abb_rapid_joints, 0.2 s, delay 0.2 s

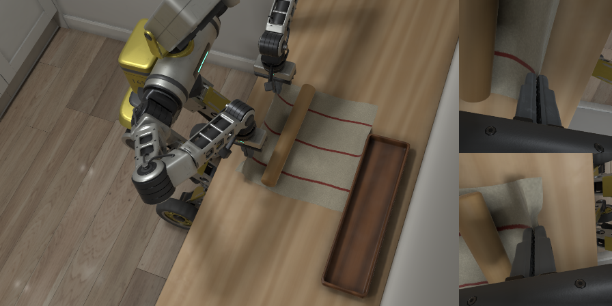R joints 137 51 -122 133 -65 77 -17, 305 -180 59, 0 0 -100, -100 4 0, 2. L joints 121 25 -104 120 115 -77 -3, 312 46 61, 0 0 -100, -100 4 0, 2. Torso joints 232. Base. Camera 740 -877 1551, -29 40 -87, 92 36 -14
T_ROB_R: MoveAbsJ [136.6,50.7,-121.8,132.7,-64.6,76.7,-16.7], vmax, fine, tool0;
T_ROB_R: g_MoveTo 1.8;
T_ROB_L: MoveAbsJ [121.5,24.8,-103.5,120.3,115.4,-76.6,-3.5], vmax, fine, tool0;
T_ROB_L: g_MoveTo 1.8;
Set_torso [232.1];
Set_base [0.0,0.0,0.0];

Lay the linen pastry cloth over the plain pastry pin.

T_ROB_R: MoveAbsJ [136.6,48.7,-120.6,125.7,-62.1,79.6,-21.4], vmax, fine, tool0;
T_ROB_R: g_MoveTo 0.0;
T_ROB_L: MoveAbsJ [121.4,24.5,-102.4,113.4,117.0,-80.4,-9.1], vmax, fine, tool0;
T_ROB_L: g_MoveTo 0.0;
Set_base [-0.1,0.0,0.0];
